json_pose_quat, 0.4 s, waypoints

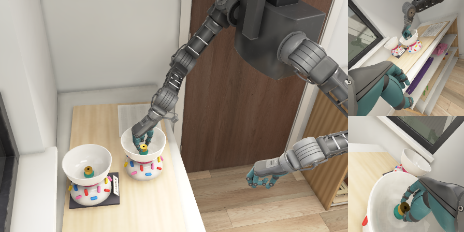R 580 36 131, 0 0 -100, 100 0 0, 9, tips 4 28 125, 25 61 125, 7 44 70, -10 41 62. L 320 448 212, 0 0 -100, -77 64 0, 30, tips 15 -25 124, 23 -69 126, 6 -69 125, -10 -40 66. Base. Camera 1007 1047 1183, -38 -68 -63, -89 45 4
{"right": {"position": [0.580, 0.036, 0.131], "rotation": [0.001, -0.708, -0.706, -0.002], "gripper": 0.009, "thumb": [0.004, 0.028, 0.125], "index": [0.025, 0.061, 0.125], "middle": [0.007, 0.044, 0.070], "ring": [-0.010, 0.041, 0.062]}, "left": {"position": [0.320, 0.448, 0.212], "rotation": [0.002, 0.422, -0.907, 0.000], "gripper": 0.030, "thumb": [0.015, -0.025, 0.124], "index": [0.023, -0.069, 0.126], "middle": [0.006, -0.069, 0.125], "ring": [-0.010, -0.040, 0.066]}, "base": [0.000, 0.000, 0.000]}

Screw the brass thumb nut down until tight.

{"right": {"position": [0.580, 0.036, 0.130], "rotation": [0.001, -0.708, -0.706, -0.001], "gripper": 0.000, "thumb": [0.020, 0.046, 0.119], "index": [0.018, 0.046, 0.119], "ring": [-0.010, 0.041, 0.061]}, "left": {"index": [0.023, -0.070, 0.125], "middle": [0.006, -0.070, 0.125], "ring": [-0.010, -0.040, 0.065]}}
